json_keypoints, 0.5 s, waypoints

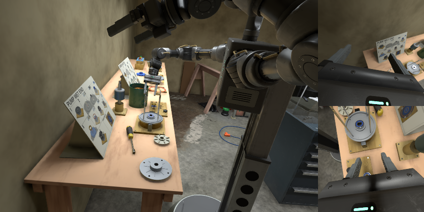R 549 -195 141, -9 55 -83, 95 29 9, 58. L 413 482 538, 87 -6 -50, -17 -97 -17, 110. Base. Camera 179 981 575, 23 -89 -39, -95 -29 10
{"right": {"points": [559.2, -261.8, 240.9, 511.8, -206.5, 137.8, 586.1, -184.3, 145.0]}, "left": {"points": [309.0, 489.6, 597.5, 401.9, 419.0, 526.7, 423.9, 545.2, 549.1]}, "base": [0.0, 0.0, 0.000]}

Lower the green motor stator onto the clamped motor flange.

{"right": {"points": [602.4, -346.1, 298.0, 590.0, -350.2, 172.5, 661.7, -324.5, 188.8]}, "left": {"points": [308.9, 489.7, 597.2, 401.8, 419.2, 526.3, 423.8, 545.3, 548.7]}, "base": [-0.1, 0.0, -0.001]}
